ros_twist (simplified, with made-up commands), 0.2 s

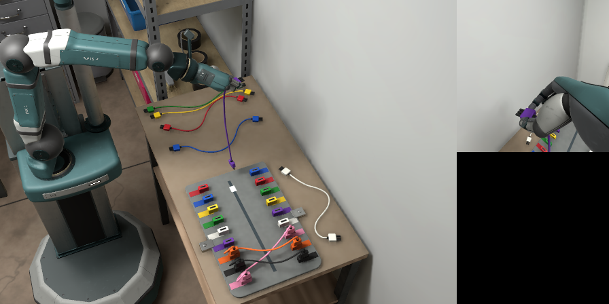R 227 559 439, -32 69 -65, 91 41 -1, 10, tips 18 29 124, 15 64 125, 7 45 62. Base. Camera 1247 125 1434, -60 24 -76, 38 93 0

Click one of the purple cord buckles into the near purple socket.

twist: {linear: {x: 0.116, y: 0.159, z: 0.064}, angular: {x: 0.01, y: -0.02, z: -0.08}}
gripper: {position: 0.000}
thumb: {thumb_x: -0.002, thumb_y: -0.015, thumb_z: 0.005}
index: {index_x: 0.000, index_y: 0.011, index_z: 0.005}
middle: {middle_x: 0.000, middle_y: 0.004, middle_z: -0.009}
cmd_vel: {linear: {x: 0.000, y: 0.000}, angular: {z: 0.00}}
